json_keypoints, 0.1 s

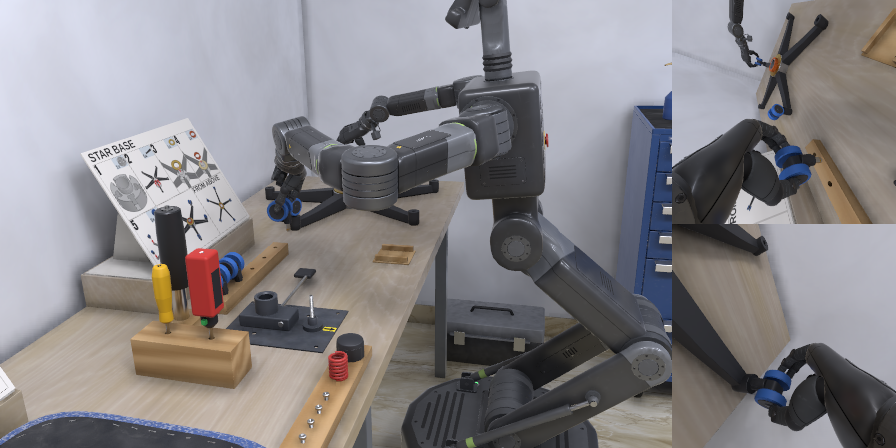R 575 -616 93, 16 -50 -85, 96 28 2, 45, tips 13 15 124, 24 75 125, 6 76 125, -10 43 56, -22 41 51. L 503 196 162, 45 2 -89, -3 100 0, 41, tips 15 -19 124, 23 -74 125, 6 -75 125, -10 -42 56, -22 -41 51. Base. Camera -66 1529 591, 30 -90 -32, -95 -30 -4
{"right": {"points": [555.5, -555.4, 195.0, 543.6, -624.8, 92.5, 606.1, -606.4, 93.6], "thumb": [13.3, 15.1, 124.2], "index": [24.1, 74.8, 124.9], "middle": [5.8, 75.6, 124.7], "ring": [-10.2, 43.4, 55.8], "little": [-21.9, 41.5, 50.7]}, "left": {"points": [449.4, 194.3, 269.1, 502.3, 226.6, 162.0, 504.2, 166.0, 161.8], "thumb": [14.9, -18.8, 124.1], "index": [23.2, -74.4, 125.2], "middle": [5.7, -74.6, 125.0], "ring": [-9.9, -42.1, 56.2], "little": [-21.7, -41.3, 50.8]}, "base": [0.0, 0.0, 0.000]}

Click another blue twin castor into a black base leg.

{"right": {"points": [555.6, -551.3, 222.5, 542.0, -621.4, 119.9, 609.0, -601.1, 121.0], "thumb": [13.7, 11.1, 123.6], "index": [24.1, 78.8, 124.9], "middle": [5.8, 79.7, 124.7], "ring": [-10.3, 42.9, 56.8], "little": [-21.5, 41.5, 50.7]}, "left": {"points": [417.4, 177.7, 281.4, 469.8, 204.1, 174.2, 472.2, 157.9, 174.0], "thumb": [18.2, -55.3, 111.5], "index": [21.5, -54.4, 120.1], "middle": [5.3, -55.6, 118.0], "ring": [-10.0, -42.7, 55.6], "little": [-21.3, -41.3, 50.8]}, "base": [0.0, -0.1, 0.000]}
